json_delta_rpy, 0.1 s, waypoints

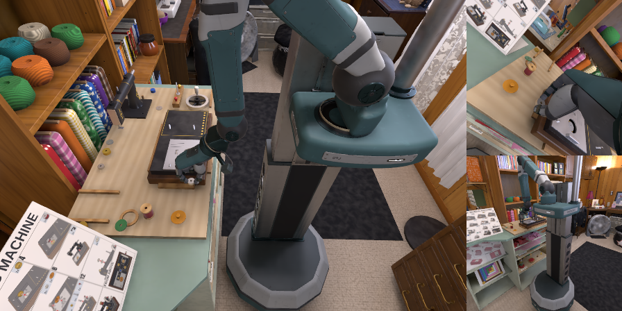R 98 -380 980, 1 -2 -100, 0 -100 2, 6, tips 16 33 124, 15 63 125, 7 45 63. Base. Camera 545 -262 1606, -66 1 -75, -2 100 2

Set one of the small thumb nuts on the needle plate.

{"arm": {"position": {"x": -50.2, "y": -5.4, "z": 6.6}, "rotation": {"roll": 0.0, "pitch": 0.4, "yaw": -7.2}, "grip": 0.00, "thumb": {"thumb_x": 1.0, "thumb_y": 13.9, "thumb_z": -4.5}, "index": {"index_x": 2.1, "index_y": -13.8, "index_z": -4.2}, "middle": {"middle_x": 0.0, "middle_y": 0.0, "middle_z": -0.1}}, "base": {"forward": 0.9, "left": 0.0, "turn_left": 0.0}}
